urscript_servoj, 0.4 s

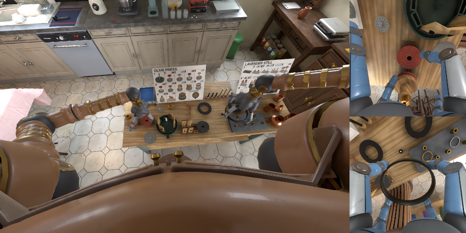R joints 80 105 -131 129 74 -49 -146, 421 -463 1022, 0 0 -100, -96 -27 0, 140, tips 0 -79 180, 79 0 179, 0 80 179, -80 0 179. L joints 57 62 -116 114 54 -81 116, 516 180 900, 0 -1 -100, -65 -76 1, 94, tips 0 57 179, 144 0 160, 0 -57 179, -146 0 157. Torso joints 521. Base. Camera 97 -8 1743, 42 -4 -91, -11 -99 0
servoj([1.3938, 1.8242, -2.2885, 2.2508, 1.2917, -0.8584, -2.5472]) # right
rq_move(72) # right
set_thumb([0.000, -0.079, 0.180]) # right
set_index([0.079, 0.000, 0.179]) # right
set_middle([0.000, 0.080, 0.179]) # right
set_ring([-0.080, 0.000, 0.179]) # right
servoj([0.9908, 1.0786, -2.0162, 1.9949, 0.9380, -1.4051, 2.0241]) # left
rq_move(133) # left
set_thumb([0.000, 0.057, 0.179]) # left
set_index([0.144, 0.000, 0.160]) # left
set_middle([0.000, -0.057, 0.179]) # left
set_ring([-0.146, 0.000, 0.157]) # left
set_torso([0.521])
set_base([0.000, 0.000, 0.0000])

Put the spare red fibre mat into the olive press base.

servoj([1.3941, 1.8257, -2.2875, 2.2520, 1.2933, -0.8587, -2.5475]) # right
rq_move(92) # right
set_thumb([-0.001, -0.061, 0.179]) # right
set_index([0.046, 0.003, 0.175]) # right
set_middle([-0.002, 0.043, 0.175]) # right
set_ring([-0.042, 0.005, 0.174]) # right
servoj([0.9869, 1.0531, -2.0399, 1.9482, 0.9078, -1.3841, 2.0141]) # left
rq_move(132) # left
set_index([0.147, 0.000, 0.156]) # left
set_middle([0.000, -0.056, 0.179]) # left
set_ring([-0.147, 0.000, 0.157]) # left
